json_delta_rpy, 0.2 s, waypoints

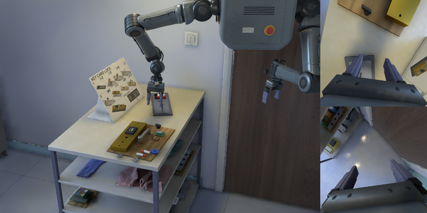R 235 -176 107, 9 7 -99, 63 -78 1, 94. L 173 493 87, -18 8 -98, 8 100 6, 61. Base. Camera -1853 307 1040, 90 7 -43, 7 -100 -1

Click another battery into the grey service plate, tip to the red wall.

{"right": {"position": {"x": -0.3, "y": 0.1, "z": -0.2}}, "left": {"position": {"x": -52.8, "y": 2.0, "z": -0.1}, "rotation": {"roll": 0.3, "pitch": 2.5, "yaw": -2.5}}, "base": {"forward": 0.0, "left": -0.1, "turn_left": 0.0}}
